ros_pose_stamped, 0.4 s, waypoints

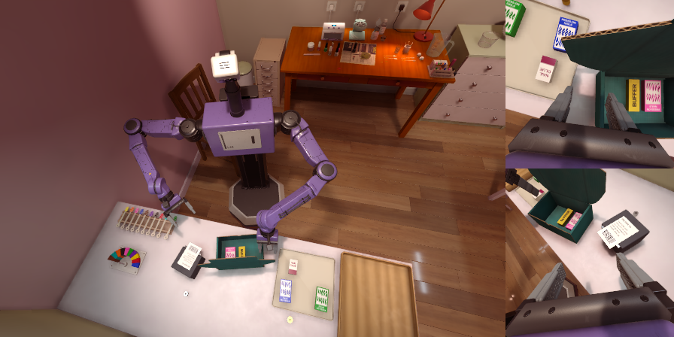R 444 -308 970, 51 43 -74, 64 -77 0, 94. L 599 98 899, 42 -5 -91, -11 -99 0, 61. Base. Camera 830 133 2028, -52 -7 -85, 2 100 -10
right_pose: {position: {x: 0.4436, y: -0.3078, z: 0.9699}, orientation: {x: -0.877, y: -0.319, z: -0.337, w: 0.125}}
right_gripper: {position: 0.0940}
left_pose: {position: {x: 0.5988, y: 0.0983, z: 0.8992}, orientation: {x: 0.975, y: -0.056, z: 0.216, w: 0.011}}
left_gripper: {position: 0.0612}
base: {forward: 0.0000, left: 0.0000, turn_left: 0.000}

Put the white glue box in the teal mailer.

right_pose: {position: {x: 0.4437, y: -0.3078, z: 0.9699}, orientation: {x: -0.877, y: -0.319, z: -0.336, w: 0.125}}
left_pose: {position: {x: 0.6568, y: 0.2186, z: 0.8659}, orientation: {x: 0.973, y: -0.114, z: 0.197, w: 0.025}}
